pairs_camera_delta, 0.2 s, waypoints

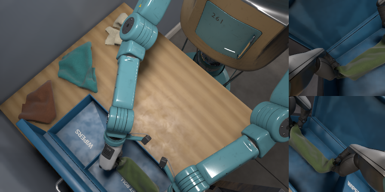R -97 220 822, 9 33 94, -58 79 -22, 0, tips 14 39 124, 22 50 126, 4 42 122. L 43 345 785, -2 26 97, 59 -78 22, 0, tips 9 -39 124, 21 -47 124, 7 -51 126. Base. Camera 1773, 1 -29 -96

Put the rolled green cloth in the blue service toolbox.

R: position x=+0 y=+1 z=+4 rotation rx=-0.1 ry=-0.5 rz=+0.1 grip=+1 thumb thumb_x=+5 thumb_y=+30 thumb_z=-16 index index_x=-5 index_y=-25 index_z=-13 middle middle_x=+1 middle_y=-5 middle_z=-3 | L: position x=+0 y=+1 z=+4 thumb thumb_x=+10 thumb_y=-33 thumb_z=-16 index index_x=-3 index_y=+21 index_z=-11 middle middle_x=-2 middle_y=+13 middle_z=-7 | base forward=+0 left=+0 turn_left=+0.0
